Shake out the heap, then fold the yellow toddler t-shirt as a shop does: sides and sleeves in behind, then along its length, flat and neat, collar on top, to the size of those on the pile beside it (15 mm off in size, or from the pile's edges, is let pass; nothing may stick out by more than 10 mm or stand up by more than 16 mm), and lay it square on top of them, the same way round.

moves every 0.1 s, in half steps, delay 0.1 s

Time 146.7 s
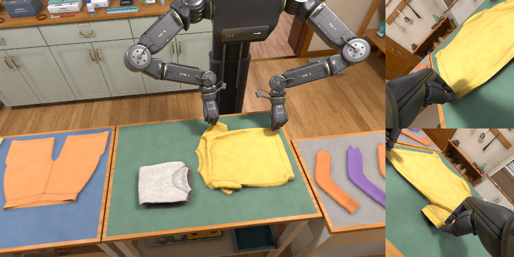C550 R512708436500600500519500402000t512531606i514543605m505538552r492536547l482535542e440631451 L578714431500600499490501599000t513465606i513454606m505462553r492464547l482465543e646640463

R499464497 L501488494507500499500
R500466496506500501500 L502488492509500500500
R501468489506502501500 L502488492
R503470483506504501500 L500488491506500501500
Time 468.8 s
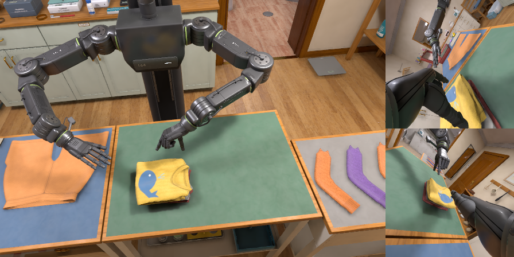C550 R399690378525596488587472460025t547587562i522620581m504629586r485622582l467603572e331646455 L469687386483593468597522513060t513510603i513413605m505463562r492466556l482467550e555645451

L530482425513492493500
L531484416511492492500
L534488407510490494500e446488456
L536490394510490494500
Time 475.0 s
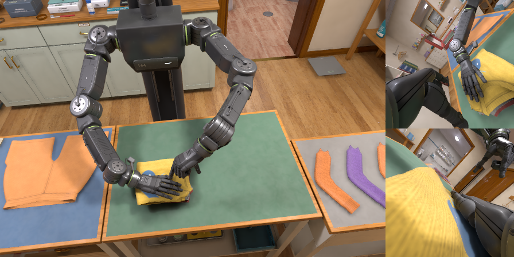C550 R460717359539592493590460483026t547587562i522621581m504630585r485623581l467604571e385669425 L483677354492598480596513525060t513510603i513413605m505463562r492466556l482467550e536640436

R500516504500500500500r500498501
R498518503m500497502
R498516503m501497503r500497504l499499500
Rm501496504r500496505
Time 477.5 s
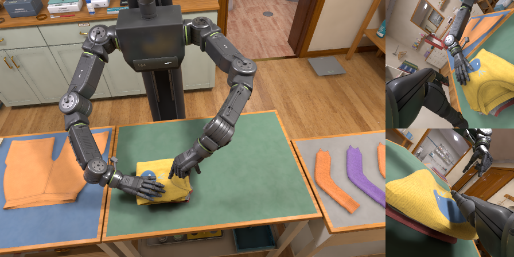C550 R445712356539592492590461482025t547587562i523620581m503629585r485622582l467601574e375666426 L483678354492598480596513525060t513510603i513413605m505463562r492466556l482467550e536640436

R501510503
R501512503
R501512503
R500512504
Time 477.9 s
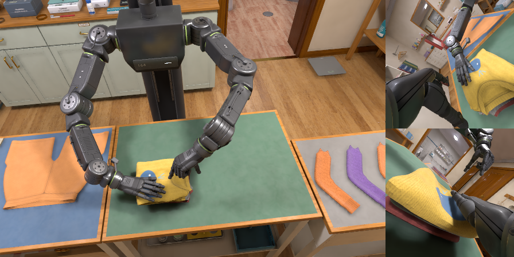C550 R446714356539592492590461482025t547587562i523620581m503629585r486622582l467601574e376667427 L483678354492598480596513525060t513510603i513413605m505463562r492466556l482467550e536640436

R500512504
R500512504
R501514503
R501514503
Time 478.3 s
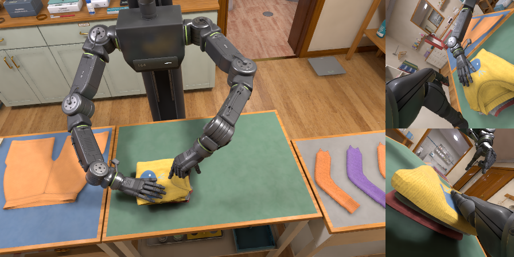C550 R446716356539592492590460482025t547587562i522621581m503629585r486622582l467601574e377668427 L483678354492598480596513525060t513510603i513413605m505463562r492466556l482467550e536640436

R501514503500500500500
R500514504r499499501l500502497
R500516504500500500500i500499502m500498503l500503496
R501518503l500503496
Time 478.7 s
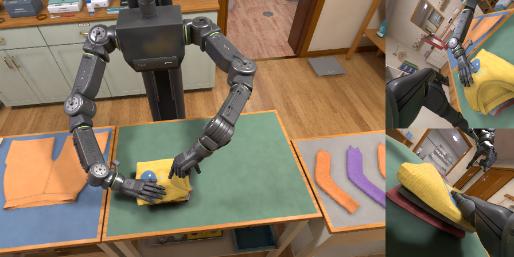C550 R446718356540591492589459482027t547588562i522622579m503631583r485623580l467602574e378669427 L483677354492598480596513525060t513510603i513413605m505463562r492466556l482467550e536640436

R501520503i500497504m501496505l500502496
Ri500498503m501495506r500497504l500500498
Rm501494507r500496505l500500497
Ri501497504m501494508
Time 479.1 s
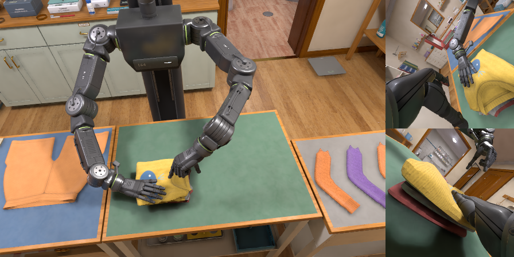C550 R446719356542591491589457482027t546588561i522623578m503632582r485624579l467603572e379670427 L483677355492598480596513525060t513510603i513413605m505463562r492466556l482467550e535640436

Rt501499502i501496504m501493508r499495505l499501495
Rm501492509r499494506l500500498
Ri501495505m501492509l500501500
R500500504t500499502i501494506m501492509r499494506l500500503
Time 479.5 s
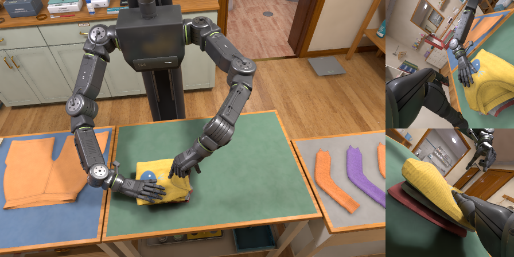C550 R446719356542590491588457482027t546588562i522623578m503631583r485623580l466603568e380671428 L483677355492598480596513525060t513510603i513413605m505463562r492466556l482467550e535640436

R500472504t501498502i500493507m501491509l500499503e482476492
R498448503m501491509r500494506e471464491
R498438503503502506500i500495505r500496505l500499501
R493438508503504506500t500501499i500498502m501497503r500501500
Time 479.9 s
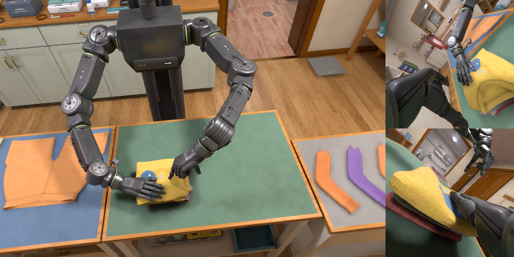C550 R446714356540591492589459482021t547586564i522616585m504624591r485618585l466603571e376668427 L483678354492598480596513525060t513510603i513413605m505463562r492466556l482467550e535640436

R487446511502508505500i500502498m500503497r500503497l500500501
R479450513501508507500i500503497m499506495r500504496
R470456517503510506500m499506495l500500501
R461458522503508506500i500502499
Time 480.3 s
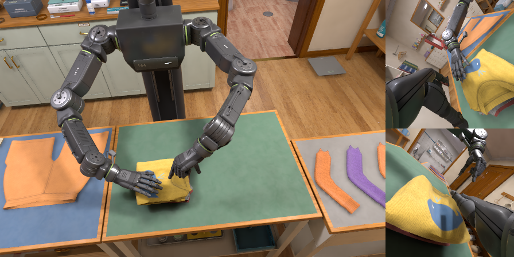C550 R443705358536593491590463477023t547587563i523618583m504628588r485621583l466603572e369662427 L483677354492598480596513525060t513510603i513413605m505463562r492466556l482467550e536640436

R450462527503508506500
R441462531503508506500i500502499m500500499e435462526
R432466535503510506500l500500499
R424468538503510506500m500500499
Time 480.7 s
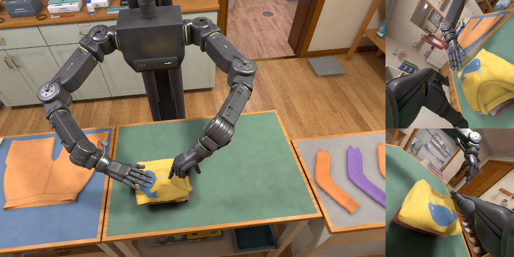C550 R434698362532594490590467471024t547587563i523620582m504628588r485622582l466603572e358656430 L483678354492598480596513525060t513510603i513413605m505463562r492466556l482467550e536640436

R417474543503508506500m500499500l500499500
R410478546503508506500m500499500l500499500
R401482550503508506500m500503496l500502497
R393484553503510506500m500505494
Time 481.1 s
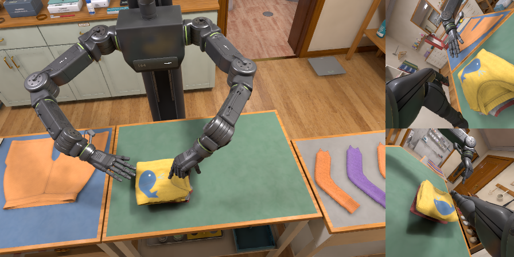C550 R419694369527596490589471466023t547587563i523621582m504624592r485622582l467600575e345651438 L483678354492598480596513525060t513510603i513413605m505463562r492466556l482467550e536640436

R387488556503510506500e432474577
R401492550
R438496534503504504500
R473500515
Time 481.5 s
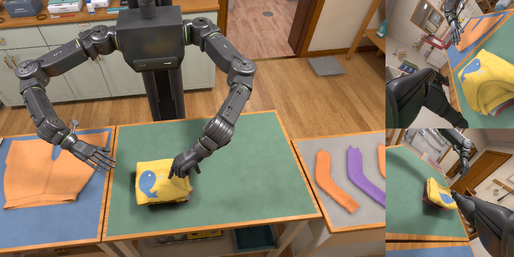C550 R400692378524597489588474460024t547587563i523621582m504626589r485622582l467601574e332646452 L483677354492598480596513525060t513510603i513413605m505463562r492466556l482467550e536640436

Rm500499500
Rm500503497
hold
hold
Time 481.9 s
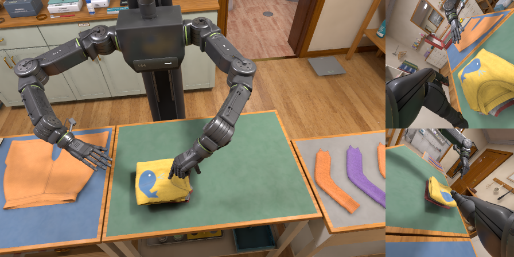C550 R399692378523597490588475460024t547587563i523621582m504626589r485622582l467602574e331646454 L483678354492598480596513525060t513510603i513413605m505463562r492466556l482467550e535640436

Rm500500499l500499501
R503498504m500500499l499502498
Rm500500499
Rm500503496
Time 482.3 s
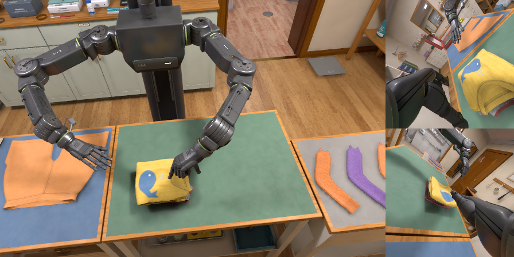C550 R399692378523597490588475460024t547587563i523621582m504626589r485622582l467602574e331646454 L483678354492598480596513525060t513510603i513413605m505463562r492466556l482467550e536640436

Rm500503496l500500499
Rl500500499
Rl501500500
Rl500499500
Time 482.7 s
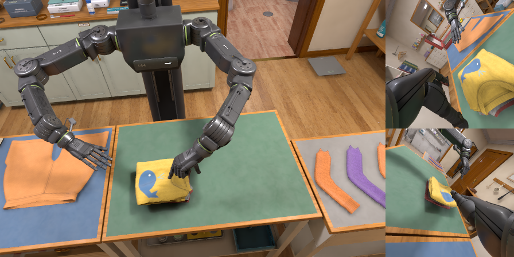C550 R399692379523597490588475460024t547587563i523621582m504626589r485622582l467601574e331646454 L483678354492598480596513525060t513510603i513413605m505463562r492466556l482467550e536640436

Rl500502498
hold
hold
Rl500500499
Rl500500499 L503498504
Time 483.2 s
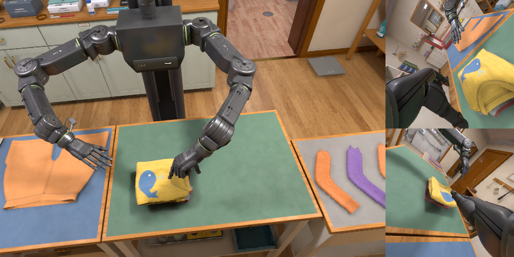C550 R399692379523597490588475460024t547587563i523621582m504626589r485622582l467603572e331646454 L483678354492598480596513525060t513510603i513413605m505463562r492466556l482467550e536640436

R502486508500502500500 L513490518502498501500
R504472518501504503500 L528480536502496501500
R504458525501506503500 L541470550501496503500
R505452528503508504500m500499500 L548466559501496503500e566482541
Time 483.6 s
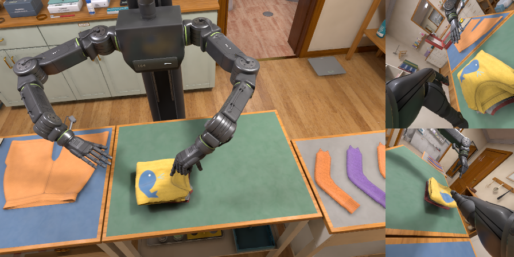C550 R399690380522597490588476459024t547587563i523621582m504626589r485622582l467603571e330645455 L485676358492598480596513526060t513510603i513413605m505463562r492466556l482467550e539640438

R505452528503508504500m500503496 L548466559503494504500
R504454525503508504500 L547468556503494502500
R504454525503506504500 L547468556503494502500
R504454525503506504500m500503496 L547468556503496502500
